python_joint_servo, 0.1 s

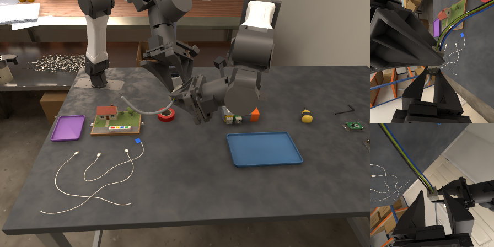R joints 52 20 67 52 114 64, 389 75 1031, 69 24 -69, 17 87 46, 44. L joints 11 34 56 75 28 11, 431 68 1033, -5 -89 -46, 15 45 -88, 20. Camera 919 124 1395, -74 -5 -67, -9 100 3
right.servo_j([0.915, 0.343, 1.165, 0.914, 1.981, 1.122])
right.gripper.move(0.044)
left.servo_j([0.200, 0.591, 0.970, 1.308, 0.494, 0.184])
left.gripper.move(0.020)

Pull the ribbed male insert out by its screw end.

right.servo_j([0.915, 0.346, 1.165, 0.904, 1.984, 1.119])
right.gripper.move(0.029)
left.gripper.move(0.010)
